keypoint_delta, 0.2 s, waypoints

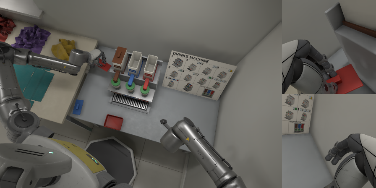R 216 929 115, 0 100 0, 93 0 36, 66, tips 12 9 134, 26 92 136, 7 92 135, -11 43 71. L -261 1069 594, 12 99 -7, -50 0 -87, 9, tips 16 -36 134, 26 -61 136, 7 -62 135, -11 -45 61. Base. Camera 1271, 0 94 33, 100 0 0

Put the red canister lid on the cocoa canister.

R500500500496500498504500502t500499500i500500500m500500500r500500500 L499443490501500505496500486t501486496i498508497m500506497r500499500 B500500500
